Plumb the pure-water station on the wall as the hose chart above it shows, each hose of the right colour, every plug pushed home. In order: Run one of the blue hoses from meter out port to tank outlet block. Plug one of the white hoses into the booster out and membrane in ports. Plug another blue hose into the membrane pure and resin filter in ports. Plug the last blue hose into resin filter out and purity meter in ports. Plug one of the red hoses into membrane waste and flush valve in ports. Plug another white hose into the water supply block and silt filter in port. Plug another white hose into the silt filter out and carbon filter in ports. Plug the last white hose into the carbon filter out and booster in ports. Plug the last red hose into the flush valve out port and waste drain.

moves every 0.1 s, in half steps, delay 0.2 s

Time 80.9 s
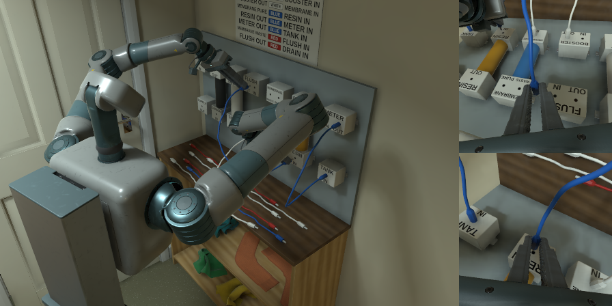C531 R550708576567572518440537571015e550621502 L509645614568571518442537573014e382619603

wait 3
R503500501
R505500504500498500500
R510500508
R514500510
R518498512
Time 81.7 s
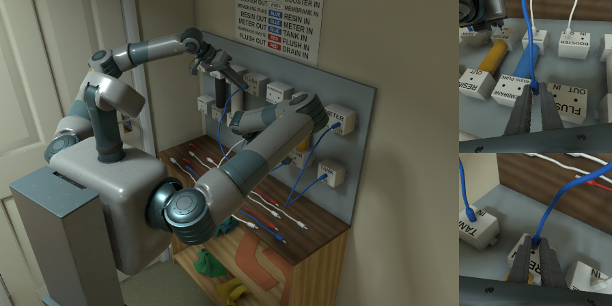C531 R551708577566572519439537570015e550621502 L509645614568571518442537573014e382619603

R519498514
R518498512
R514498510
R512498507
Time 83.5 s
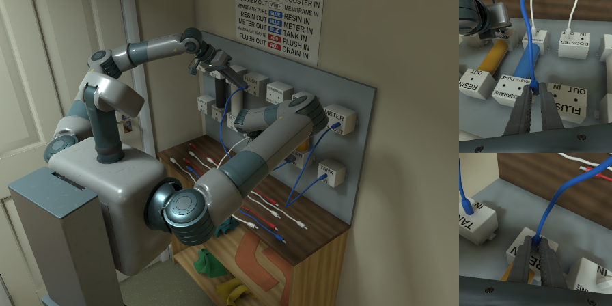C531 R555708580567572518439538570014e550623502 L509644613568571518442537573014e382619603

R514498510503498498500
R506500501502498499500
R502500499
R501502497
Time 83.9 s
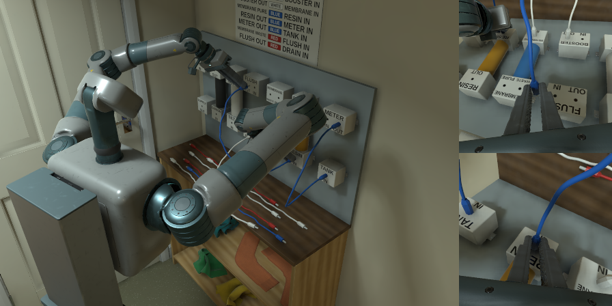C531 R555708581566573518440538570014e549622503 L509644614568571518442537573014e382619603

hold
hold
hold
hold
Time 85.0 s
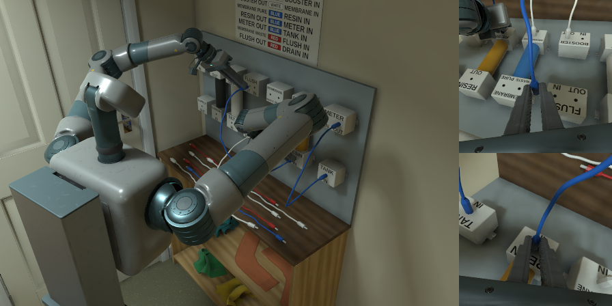C531 R556708581567572519440538570014e550622502 L509645614568571518442537573014e382619603

R518494512504498495500
hold
R519492514503500498500
R518492512502500499500
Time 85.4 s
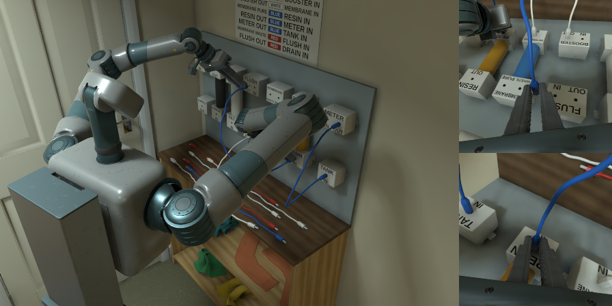C531 R556708581567572518440538570014e549622502 L509644613568571518442537573014e382619603

hold
R517492511503500498500
hold
R517494511506498494500
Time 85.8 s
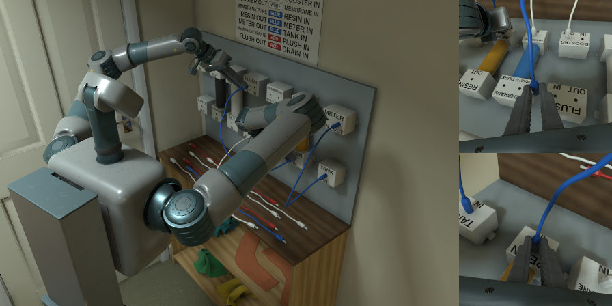C531 R556708581566573517440538570014e549622503 L509644614568571518442537573014e382619603

R517494511509498492500
R517494511509496492500
R517494511507494493500
hold
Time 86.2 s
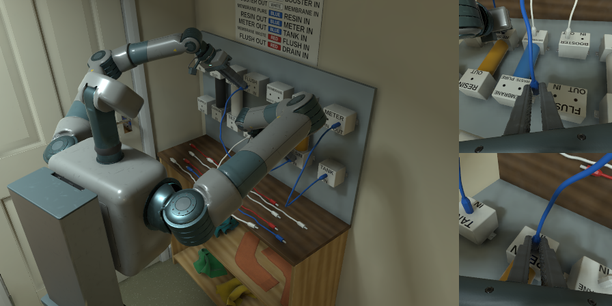C531 R556708581567572517440538571014e549622503 L509644614568571518442537573014e382619603

R517494511503494498500
R517492511503496498500
R514494510503498498500
R507496503503500498500
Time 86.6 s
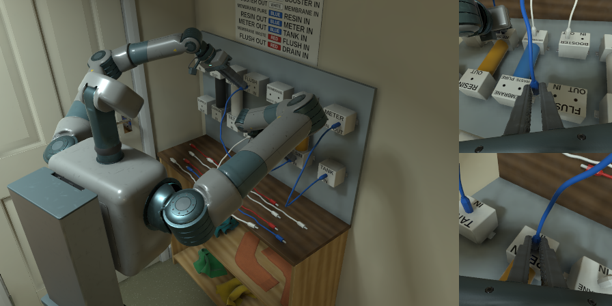C531 R556708581566573518439538570014e550622502 L509644614568571518442537573014e382619603

R498500497502500499500
R496500493
R494500494501498502500
hold
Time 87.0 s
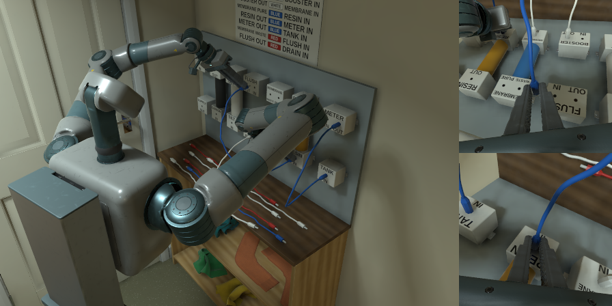C531 R556708581567572518440538570014e550622502 L509645614568571517442537573014e382619603

R494500494
hold
hold
R494500494498500501500
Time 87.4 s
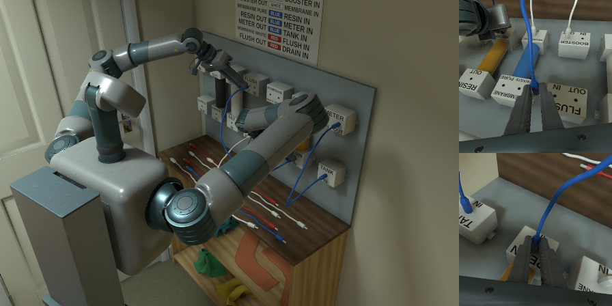C531 R556708581566572519439537570014e550622502 L509645614568571518442537573014e382619603

hold
hold
R499498498500500500500
R503496501500500500510
R504496502
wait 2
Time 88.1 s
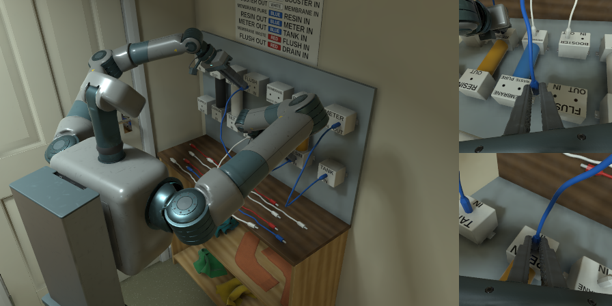C531 R556708581567572519439538570025e550622502 L509644614568571518442537573014e381619603

hold
hold
hold
hold
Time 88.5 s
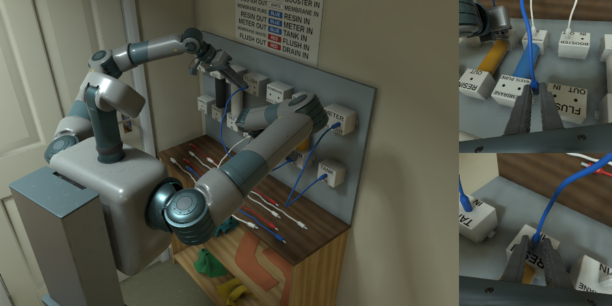C531 R556708582567572519439538570024e550622502 L509645614568571518442537573014e382619603

R498496497
R493488497
R488478493 L499498496
R480462480500502500500 L503498493
R474450460500504500500 L507500488
R474446426500508500500 L516502480
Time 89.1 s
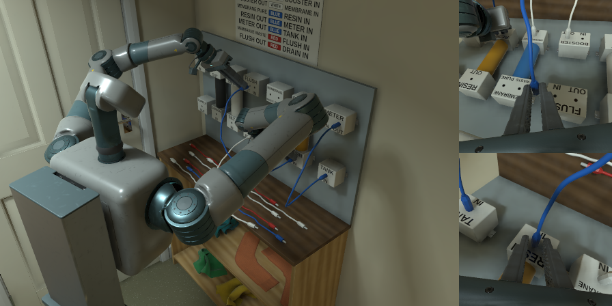C531 R555706581567572519439538570024e549620502 L509645614568571517442537573014e382619603

R476450394500512500500 L523504473
R480456367500516500500 L530506469499500498500
R482462354500520500500 L535508463
R477472348500526500500 L540508459
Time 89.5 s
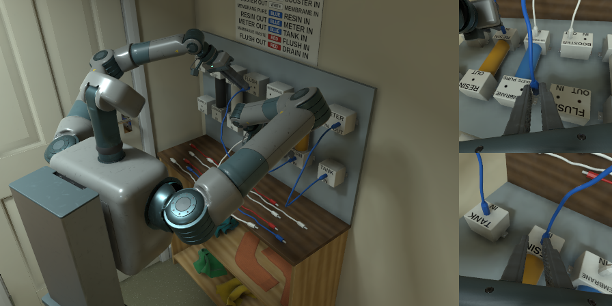C531 R551698570567572516442538572024e552613494 L512645611568571518442537573014e385619603

R472482344498534501500e513472458 L543510456
R466490341498540501500e506476470 L546510453
R463496340497544499500e505482478 L549512451
R459498345497544499500e502486484 L550514453
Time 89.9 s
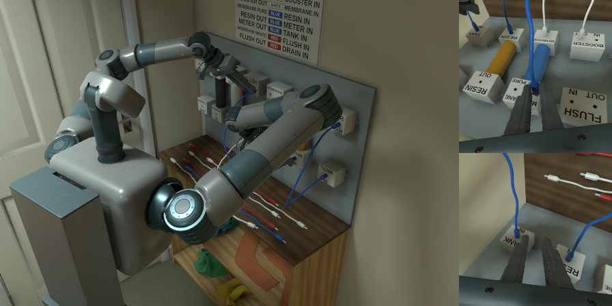C531 R548694546569572508453537580024e555608486 L518647605568571517442538573014e391618602

R460498354497542499500e501488487 L550516456
R465498380497534499500e492476491 L549518468
R472498409498526501500e481464493 L545518485
R482498443498518501500e482470498 L536516500
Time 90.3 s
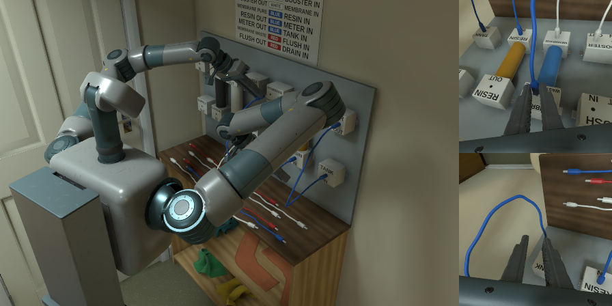C531 R541694523569572492472537588024e555604483 L527650598568571517442537573014e399618600

L526510507
R494500487 L514504507
hold
hold
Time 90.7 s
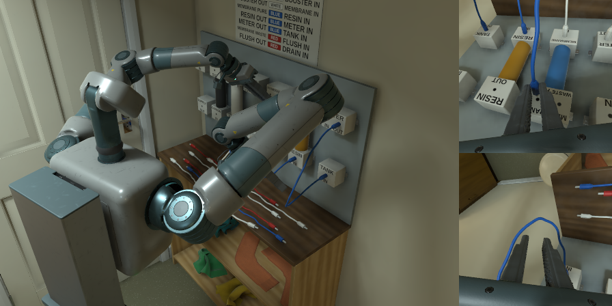C531 R539694514568572485480537591024e552600483 L532652598568571517443538573014e404619599

R498498497
hold
hold
hold
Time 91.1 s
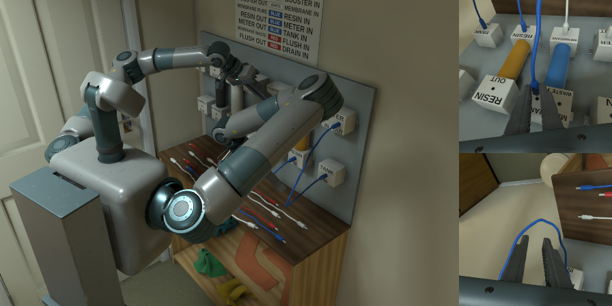C531 R539694513567572485480538591024e552600483 L533652599568571517443538573014e404619599

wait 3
L503496501
L508494502500498500500
L513494506
L515496509
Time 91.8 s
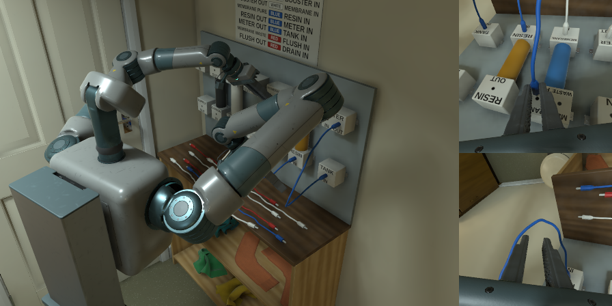C531 R539694513567572485480538591024e552600483 L534652599568571517442538573014e405619599

L516498514
L516498514
L516498514
L514498510
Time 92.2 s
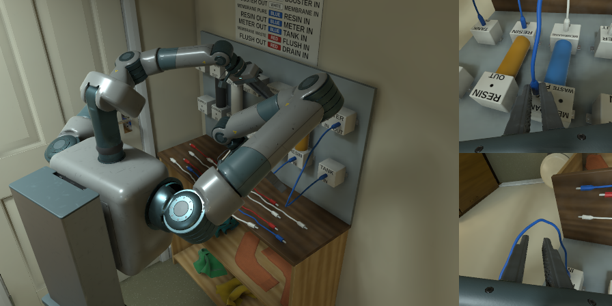C531 R539694513567572485480538591024e552600483 L536652601568571518442538572014e407619598

hold
L510498508
hold
hold
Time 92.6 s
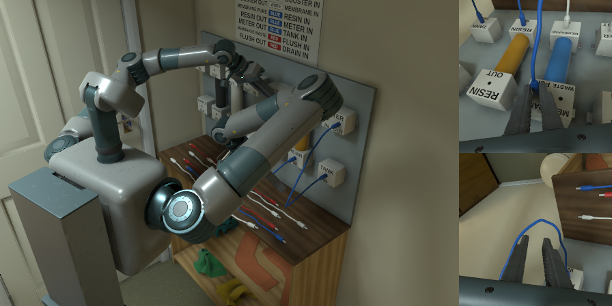C531 R539694513567572485480538591024e552600483 L538652602568572517442538572014e409620598

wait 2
L508498509503498498500
L511498514
L516496518
L519496521504498495500
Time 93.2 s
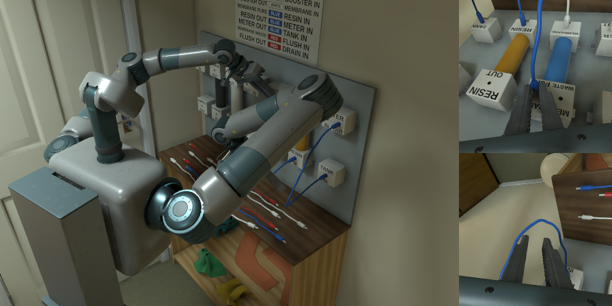C531 R538693513567572485480538591024e552600483 L538652602567572517442537572014e410620598

L517496522504498495500
L514498517502498496500
L506498506502498499500
L501498497
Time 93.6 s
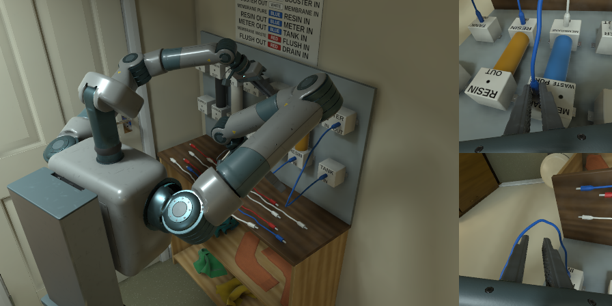C531 R538693513567572485480538591024e552600483 L539652603567572516442537573014e411621598

L498498494502498499500
L497498492
hold
hold
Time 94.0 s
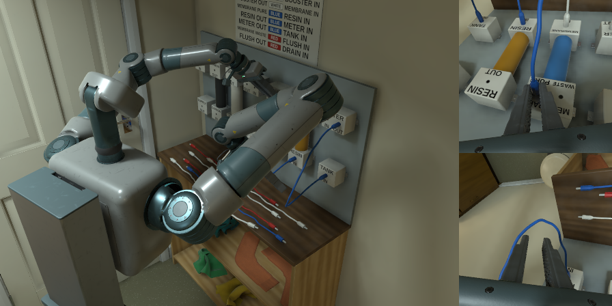C531 R539694514567572485480538590024e553600483 L539652603567572517442537572014e411620598

hold
L501498497
L501498502500500500510
hold
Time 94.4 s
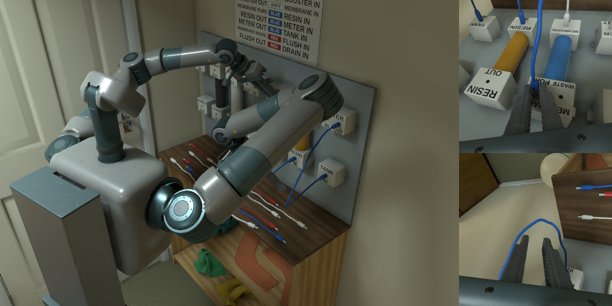C531 R539694513567572485480538591024e552600483 L539652603567572518441537572014e410620598

hold
hold
hold
hold
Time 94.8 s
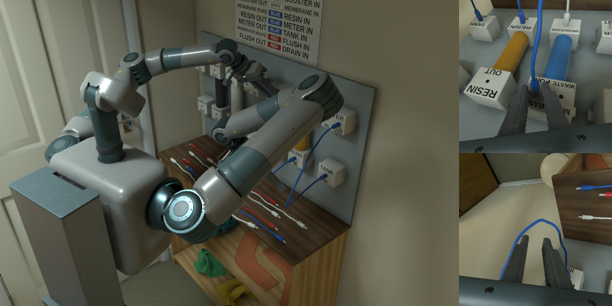C531 R539694513567572485480538591024e552600482 L539652603567572517441537572024e411620597

hold
L492488498
R496500498 L486478500
R493502493502504499500 L471466507500494500500
R485508488503508498497 L456464517499488503497e476470496
R476516478507518496500 L439470530502476506500
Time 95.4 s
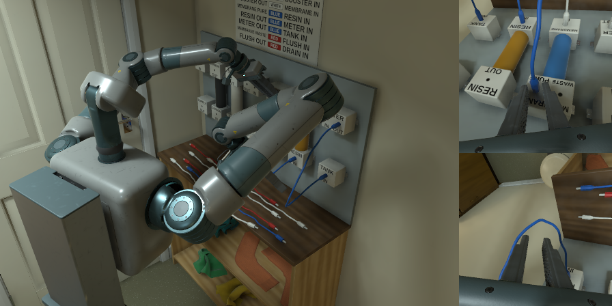C531 R539694513567572484481537591024e552600483 L538650604567572518441537572024e409619598

R466524470508524495500 L427482542502466511500
R459530462511530495500 L420492550503456512500
R454536458511534495500 L414500556502452513500
R452538459512536497500 L411508553502450513500
